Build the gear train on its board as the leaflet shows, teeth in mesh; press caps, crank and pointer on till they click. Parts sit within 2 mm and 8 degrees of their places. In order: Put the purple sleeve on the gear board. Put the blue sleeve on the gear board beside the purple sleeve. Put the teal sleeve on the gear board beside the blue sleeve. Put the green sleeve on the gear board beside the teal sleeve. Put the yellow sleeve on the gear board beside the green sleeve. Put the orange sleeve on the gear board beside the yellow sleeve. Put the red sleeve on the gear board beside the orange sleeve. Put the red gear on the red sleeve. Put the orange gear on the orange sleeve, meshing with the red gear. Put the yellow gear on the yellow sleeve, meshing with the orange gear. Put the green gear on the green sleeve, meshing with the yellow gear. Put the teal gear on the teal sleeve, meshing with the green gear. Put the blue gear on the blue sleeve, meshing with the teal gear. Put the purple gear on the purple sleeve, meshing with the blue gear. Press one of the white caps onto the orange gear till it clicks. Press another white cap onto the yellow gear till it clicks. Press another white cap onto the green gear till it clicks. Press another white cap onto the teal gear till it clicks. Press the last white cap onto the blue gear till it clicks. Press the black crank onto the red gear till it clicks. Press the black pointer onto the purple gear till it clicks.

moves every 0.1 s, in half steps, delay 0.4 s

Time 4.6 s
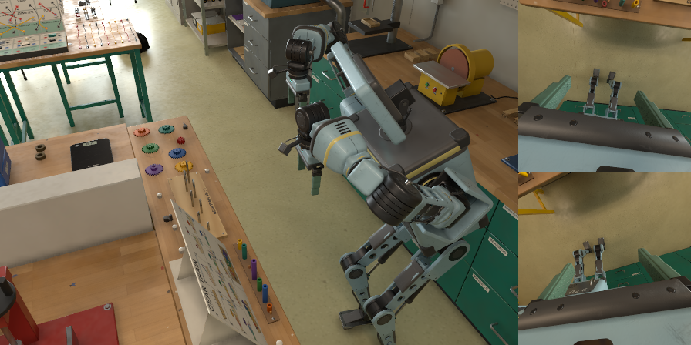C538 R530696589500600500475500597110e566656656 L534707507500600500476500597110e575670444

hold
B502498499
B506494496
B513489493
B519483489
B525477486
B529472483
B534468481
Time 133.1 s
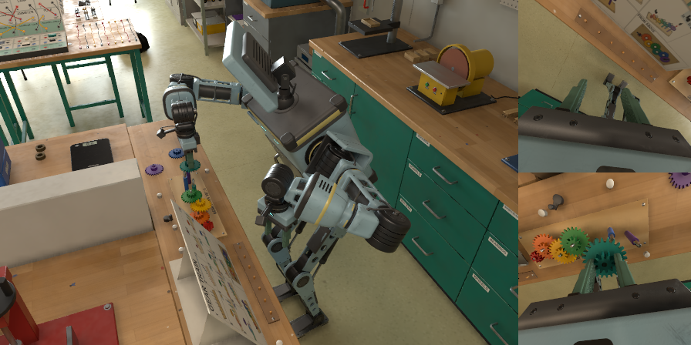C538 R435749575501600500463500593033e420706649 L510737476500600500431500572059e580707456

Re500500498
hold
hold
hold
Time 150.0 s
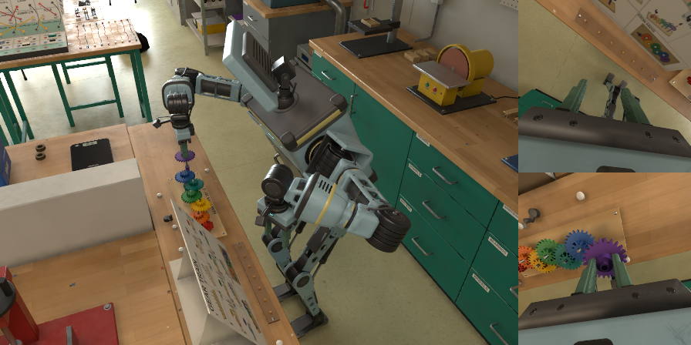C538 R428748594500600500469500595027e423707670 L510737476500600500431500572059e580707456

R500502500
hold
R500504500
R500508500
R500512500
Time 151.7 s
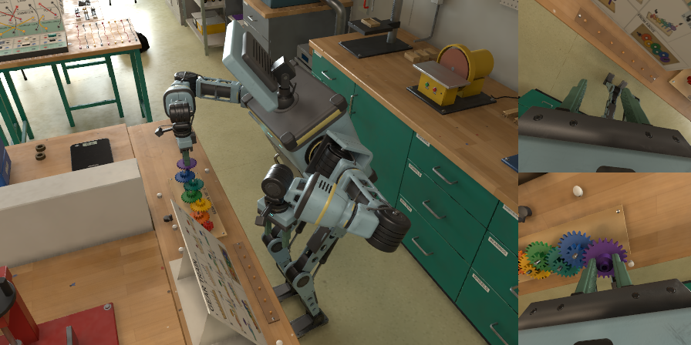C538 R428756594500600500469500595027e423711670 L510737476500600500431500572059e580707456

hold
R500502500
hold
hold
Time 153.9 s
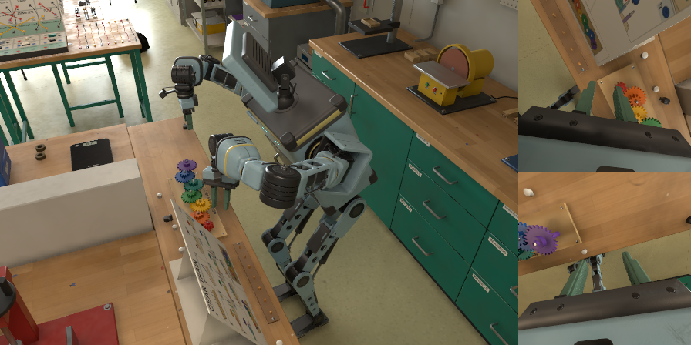C538 R427737636501600500470500595060e443708707 L462748523492595470404501528031e509686476

L436560440
L458568450
R500502500 L480562466
L494546480
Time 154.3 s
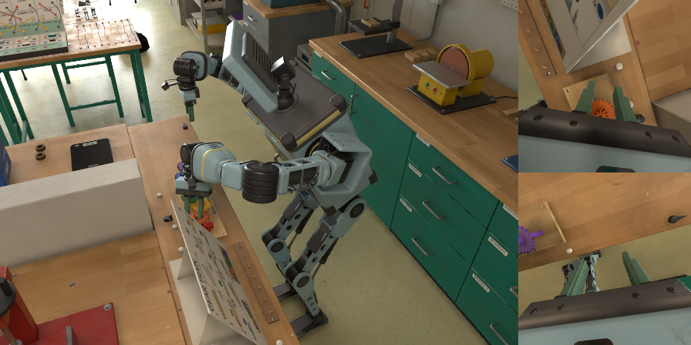C538 R427736649500600499470500595060e453710716 L438758517494593463402501519031e497693485

L500526490
L500510496
hold
hold
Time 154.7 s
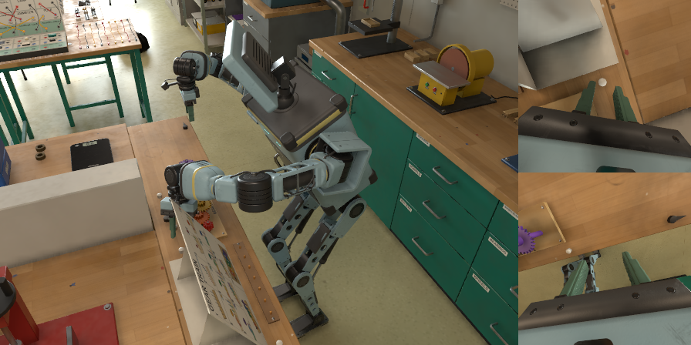C538 R426736649500600500470500595060e453710716 L430770508494593463402501519031e495701485

L504500500
L506502500
L504524498
L502544498
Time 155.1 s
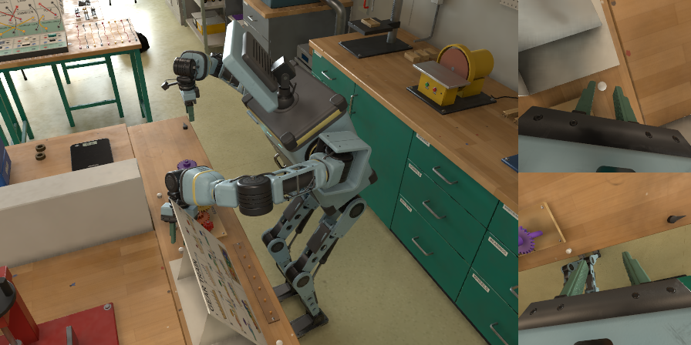C538 R427736649500600500470500595060e453710716 L430773508493593463402500519031e495701484

L500544500
L500528500
L500512500500500502500
L500502500
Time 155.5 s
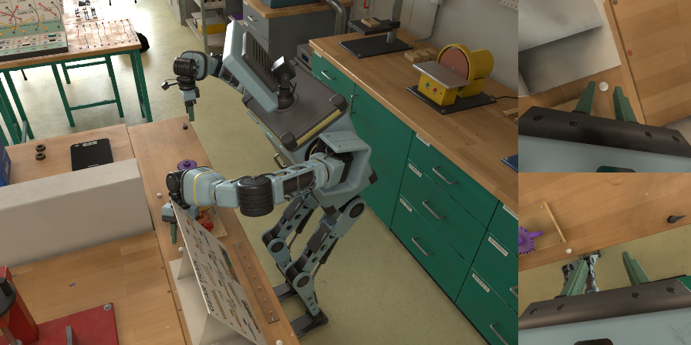C538 R427736649500600500470500595060e453710716 L431776508493593463402500519031e495704484

hold
L500500500500500500476
hold
hold
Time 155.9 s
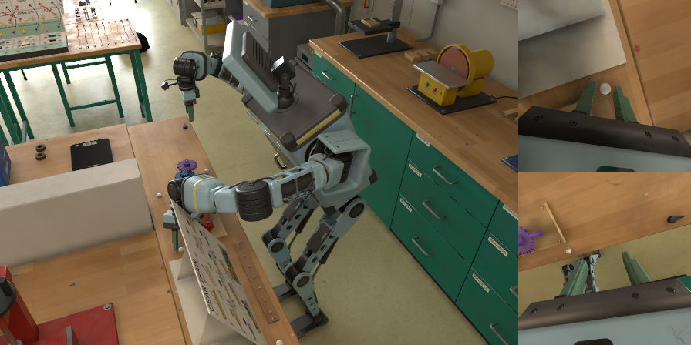C538 R427736649500600500470500595060e453710716 L431781508493593463402500519031e494706484

hold
hold
hold
L504480510500510500500
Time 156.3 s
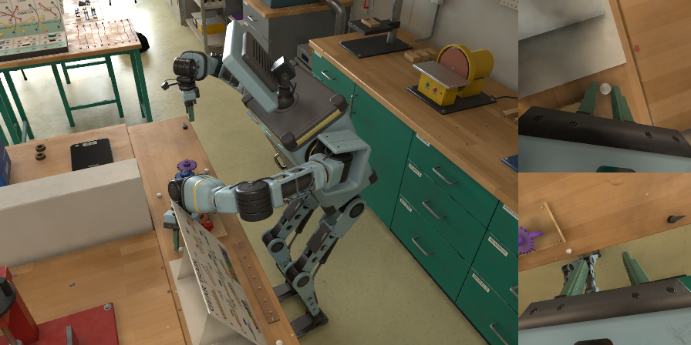C538 R427736649500600500470500595060e453710716 L431781508493593463402500519017e494706484

L510462524500524500500
L516452540500540500500
L522458552500550498500
L524460558500556498500
L524462560502558500500e516466494
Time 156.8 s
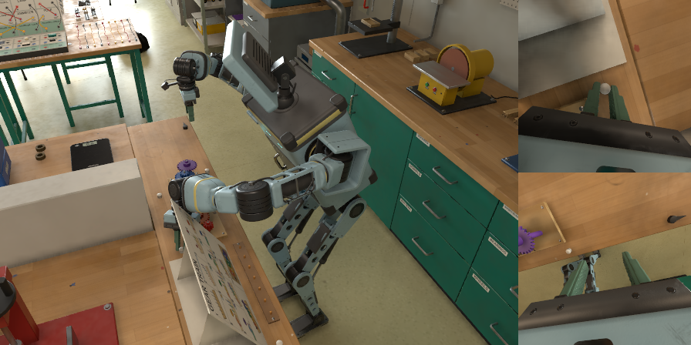C538 R426736649500600500470500595060e453710716 L432778509491593464403499524017e495703483

L526464560502558500500
L528466560502556498500
R500498500 L526468560502556498500
L522478554500552500500
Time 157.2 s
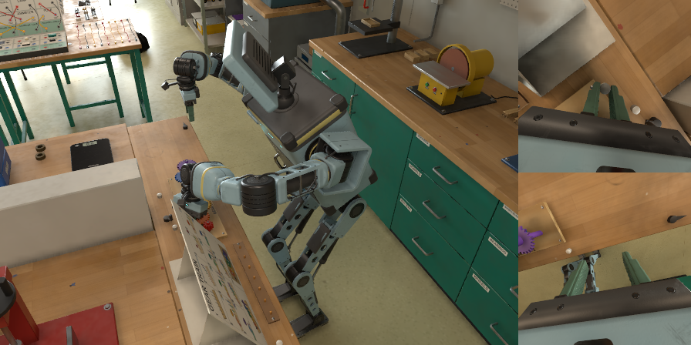C538 R427736649500600500470500595060e453710716 L436770519480593468416500554017e498699482

L518492542500540500500
L512504526502524500500
L506506512502510498500
L502504504500504500500
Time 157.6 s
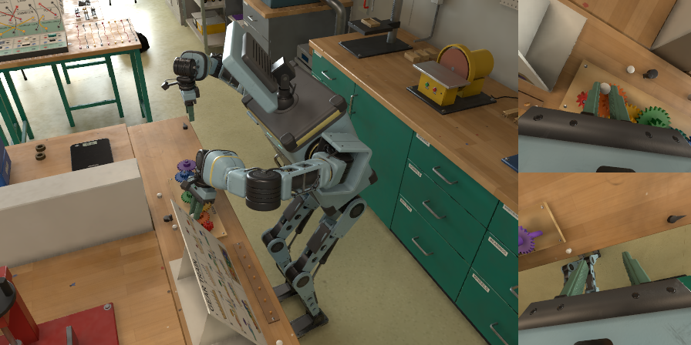C538 R427736649500600500470500595060e453710716 L442763531469593480445500584017e501693480

hold
L500500500500500500500
hold
hold
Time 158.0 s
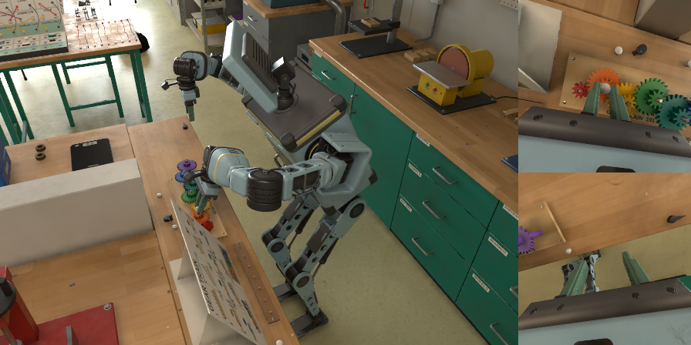C538 R427736649500600500470500595060e453710716 L444762538466593487464499593017e501693480

hold
L498504502
L496506504
L496508504
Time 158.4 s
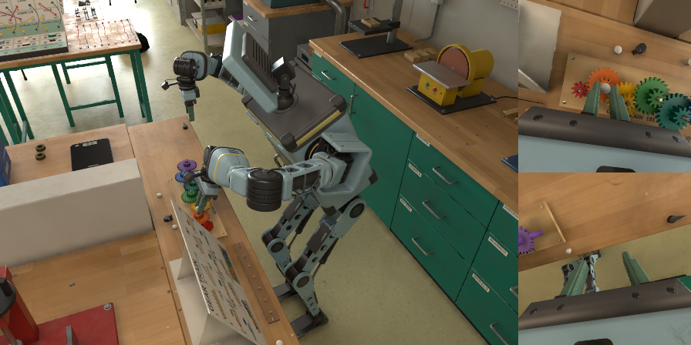C538 R427736649500600500470500595060e453710716 L444762538465593487464499593017e501693480

L498506500
L500506500498500502500
L500508500
L502508500500500500500
L500508500
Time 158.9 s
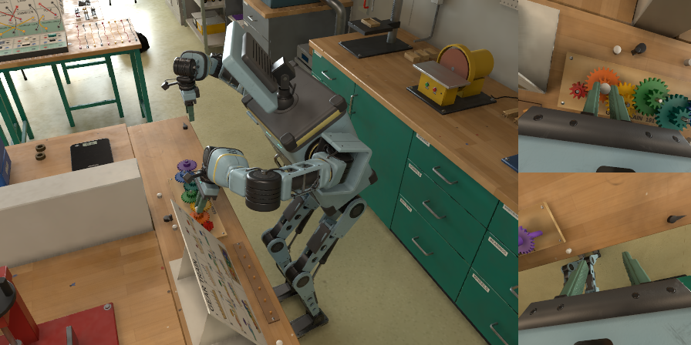C538 R427736649500600500470500595060e453710716 L444764539465593487464499593017e500694480

L500508500
L500510500
L500510500
L500510500
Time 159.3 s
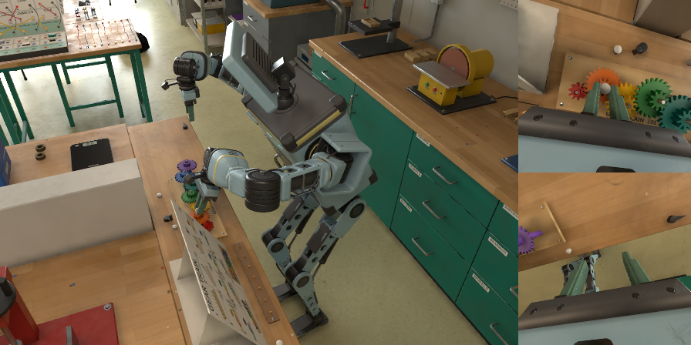C538 R427736649500600500470500595060e453710716 L444765538465593487464500593017e500695480

L500514500
L500518500
hold
hold
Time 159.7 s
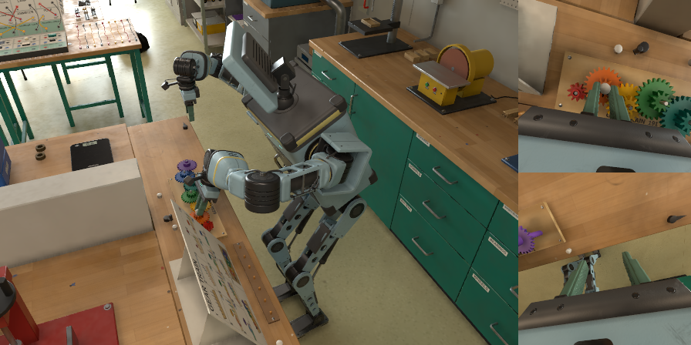C538 R427736649500600500470500595060e453710716 L444766538464592487464500593017e500695480

L500512500
L500510500
L500506500
L500502500
L500498500
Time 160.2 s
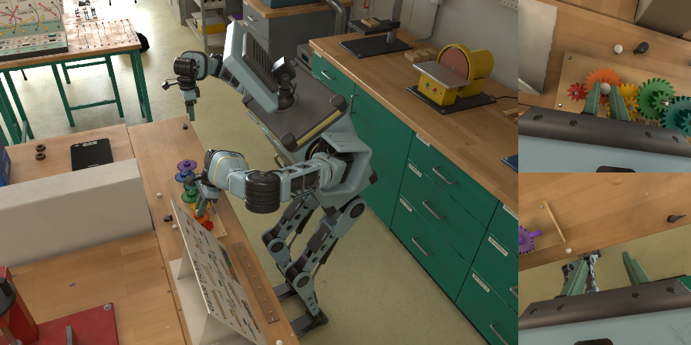C538 R427736649500600500470500595060e453710716 L444767538464592486464500593017e500696480

L500496500
L500494500
hold
hold
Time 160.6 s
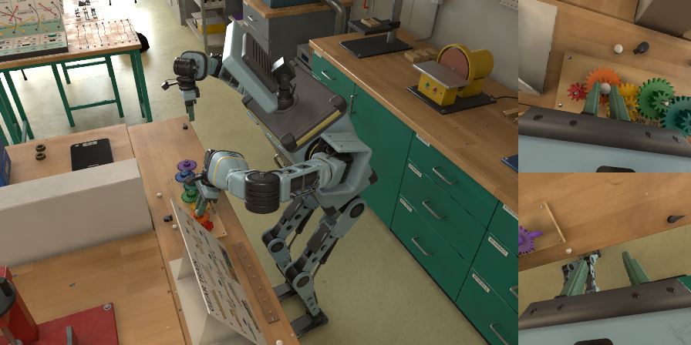C538 R427736649500600500470500595060e453710716 L444767538465593487464500593017e500696480

L500500500
hold
hold
hold
L500500500500500500510
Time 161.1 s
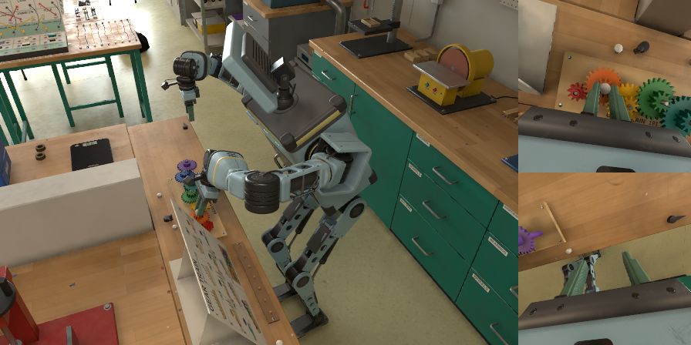C538 R427736649500600500470500595060e453710716 L444767538465593487464500593017e500696480

L500500500500500500509
hold
hold
L502488498
L504454494
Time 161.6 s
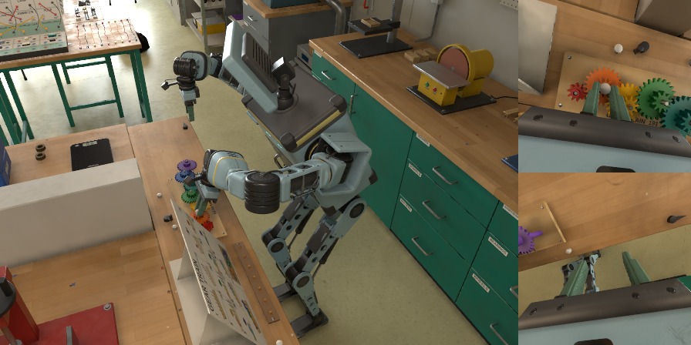C538 R427736649500600500470500595060e453710716 L444766538465593487464500593025e500696480

L512428482500498498506
L526428456502496496500
L538442432502494494500
L546464414504492492500e582486444
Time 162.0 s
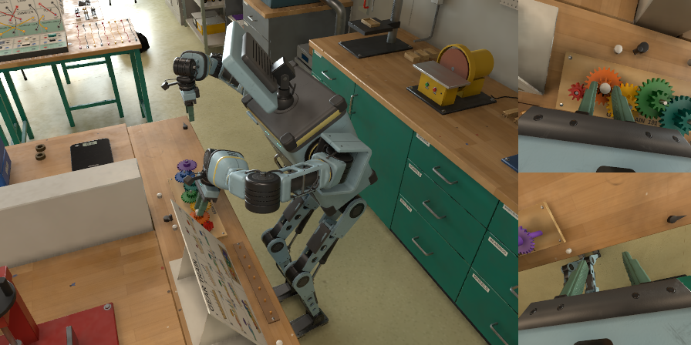C538 R426736649500600500470500595060e453710716 L444762538465593487464500593026e501693480

L550484408504492492500
L552498406504492492500
L554508406504492490500
L554514406502494490500
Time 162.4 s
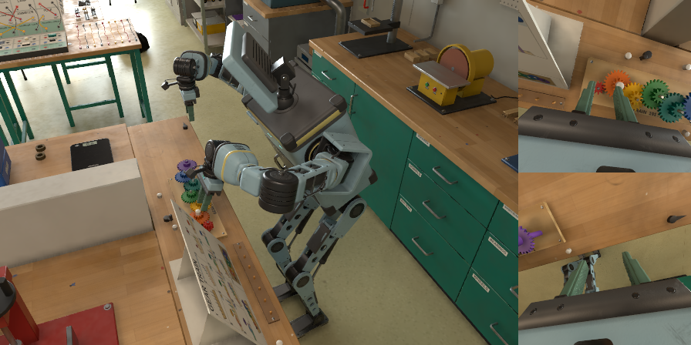C538 R427736649500600500470500595060e453710716 L451750525469594487461500592032e515688470

L552516406502492492500e590526464
L552518406504492492500e592526470
L552516408504492492500e586528478
L552518404504492492500
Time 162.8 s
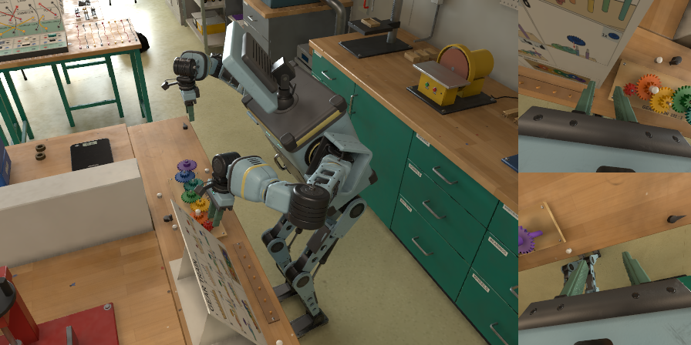C538 R427736649500600500470500595060e453710716 L463751504475596488456500590032e534693460

L552518404504492492500
L552516406504492492500
L552516408504492492500
L552516408504492492500
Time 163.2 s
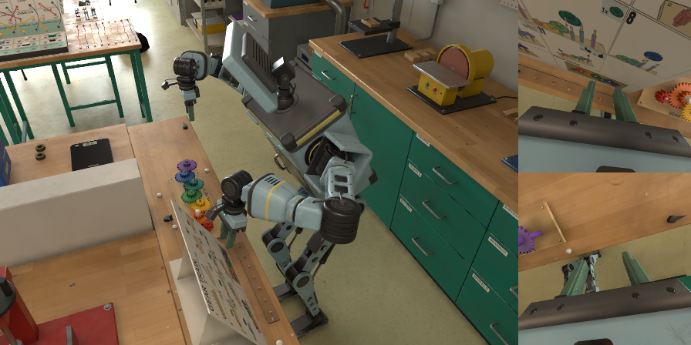C538 R427736649500600500470500595060e453710716 L474754484481598490451499587032e553700454

L552516406502492492500
L552518406502492492500
L552518406504492492500
L550516408504492492500e530510508
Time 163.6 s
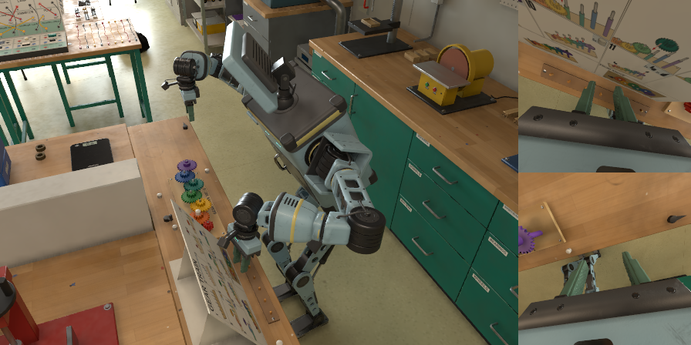C538 R427736649500600500470500595060e453710716 L485758464487599493446499584032e568707454

L552516408504492492500e522506504
L552518406504492492500e516506504
L550524410504494494500e510508502
L544530422504494494500e502506498
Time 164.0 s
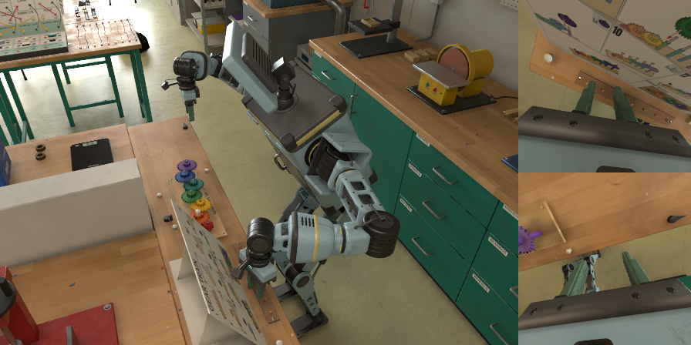C538 R427736649500600500470500595060e453710716 L496761444494600496441500581032e577711455

L534536438502494496500e496504498
L520536462500496498500
L510530482
L502518494
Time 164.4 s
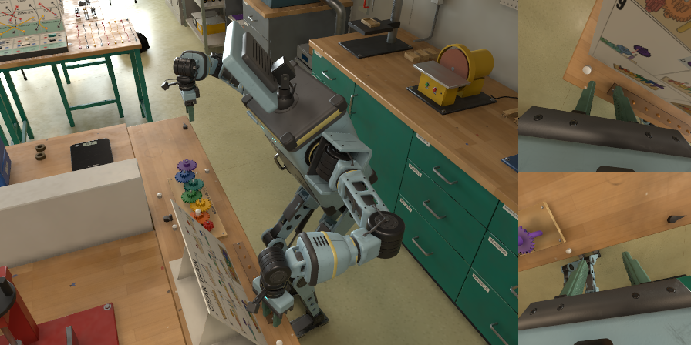C538 R427736649500600500470500595060e453710716 L507767425499600500437500578032e579712455

L500504498
hold
hold
L498514502
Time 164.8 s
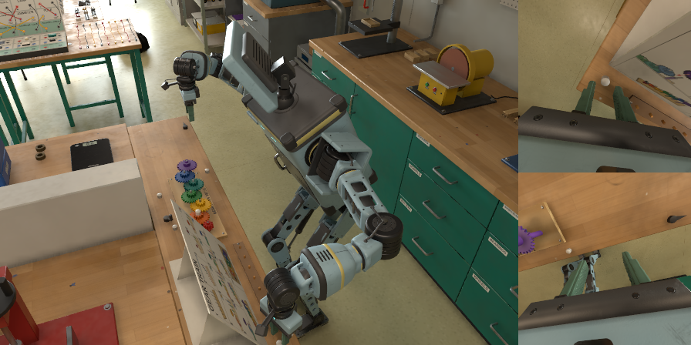C538 R427736649500600500470500595060e453710716 L510773419500600500435500576032e578713455

L498530502
L500540502
L500536500
L500526502
L500516502500502500500
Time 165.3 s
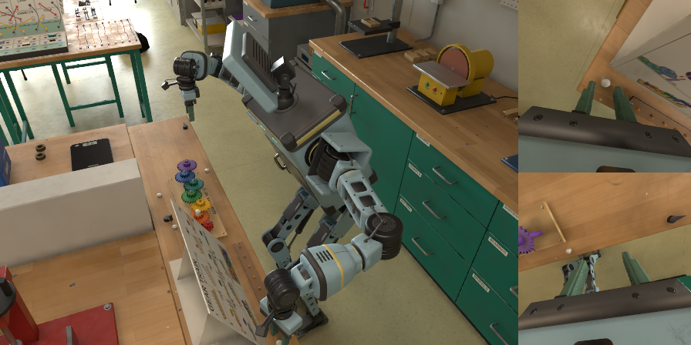C538 R427736649500600500470500595060e453710716 L510775419499600500435500576032e578713455

L500508500
hold
hold
L500500500500500500476
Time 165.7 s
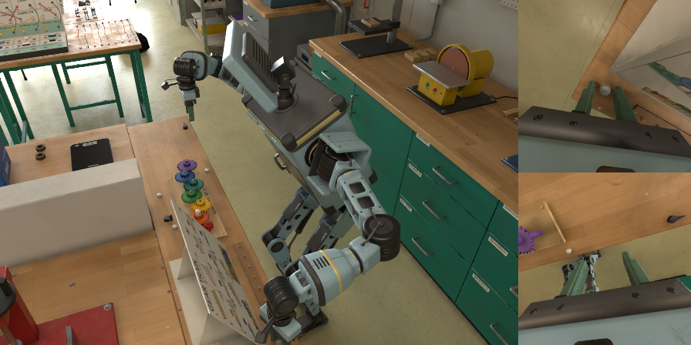C538 R427736649500600500470500595060e453710716 L510781420500600500436500576032e578714455

hold
hold
hold
hold
